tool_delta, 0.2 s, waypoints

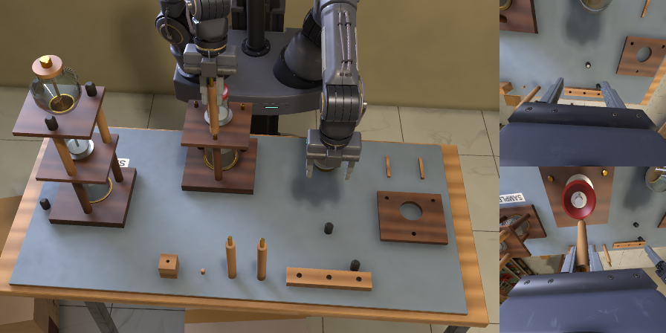R -87 938 894, -2 97 -25, 100 1 -7, 21. L 172 1043 766, 0 100 0, 100 0 -7, 73. Base. Camera 1280, 0 80 60, 100 0 0

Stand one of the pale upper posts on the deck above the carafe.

R500500503500500500479 L500500500500500500500 B500500500
